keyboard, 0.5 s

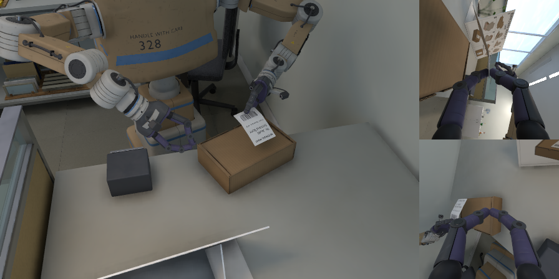R -64 623 671, 72 70 -3, -64 64 -43, 0, tips 0 -7 146, 0 7 146. L 97 662 845, -45 8 -89, 10 -98 -14, 0, tips 0 8 146, 0 -5 146. Base. Camera 832, -1 67 74, 100 2 0

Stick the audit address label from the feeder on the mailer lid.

L> a1
